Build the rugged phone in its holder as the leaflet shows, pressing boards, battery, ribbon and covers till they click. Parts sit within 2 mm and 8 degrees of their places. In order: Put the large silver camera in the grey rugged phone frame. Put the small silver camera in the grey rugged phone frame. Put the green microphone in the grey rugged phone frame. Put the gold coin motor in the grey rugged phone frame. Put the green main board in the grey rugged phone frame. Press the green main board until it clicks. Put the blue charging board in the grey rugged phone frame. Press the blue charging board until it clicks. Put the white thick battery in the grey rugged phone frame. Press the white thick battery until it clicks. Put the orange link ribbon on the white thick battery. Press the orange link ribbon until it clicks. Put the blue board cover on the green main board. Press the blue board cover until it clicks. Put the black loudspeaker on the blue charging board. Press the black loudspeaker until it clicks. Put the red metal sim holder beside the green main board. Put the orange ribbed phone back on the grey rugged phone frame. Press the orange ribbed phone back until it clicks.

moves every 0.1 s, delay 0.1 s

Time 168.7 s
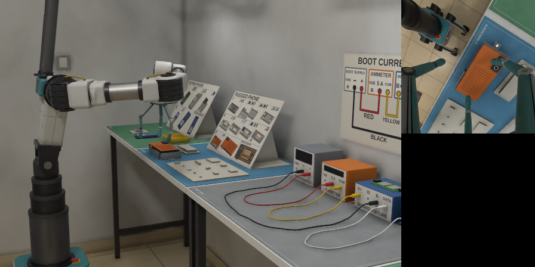C511 R454609794489599495591512539126t500430699i560535700m440535699e473547710

R487465494507511491500t500484500i514508500m486508500
R479469490513519486500t500484500i515508500m485508500
R474478488518525483500t500486500i513507500m487507500
R470489486522528483500t500491500e491485461
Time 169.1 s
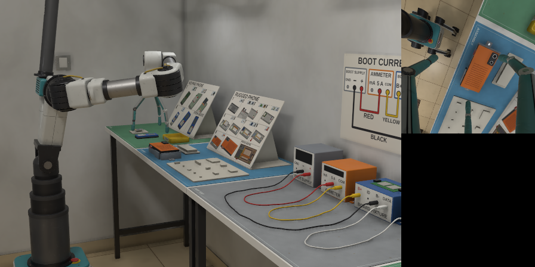C511 R450598792502600507597496523168t500410699i579545700m422545699e472541705

R471496487523527485500
R476500490519521489500
R484501493514515493500
R491500497508508497500
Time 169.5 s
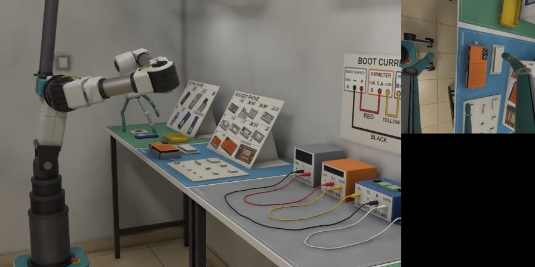C511 R443596789526592528597476490175t500403699i584548700m416548699e469536694

hold
hold
hold
hold
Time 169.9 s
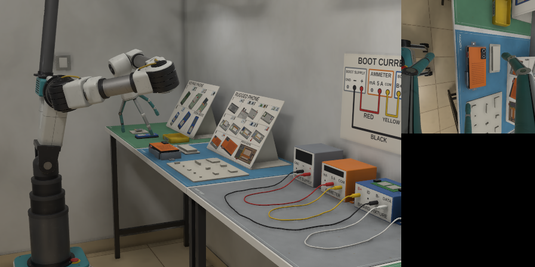C511 R442596789529590531596475484175t500403699i584548700m416548699e469535693

hold
hold
hold
hold
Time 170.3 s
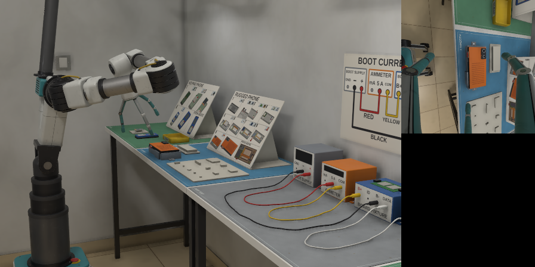C511 R442596789529591531596475484175t500403699i584548700m416548699e469535693

hold
hold
hold
hold
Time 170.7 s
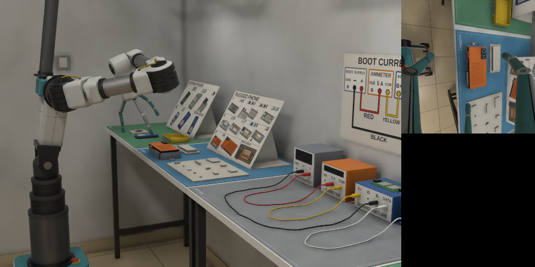C511 R442596789529591531596475484175t500403699i584548700m416548699e469535693

done
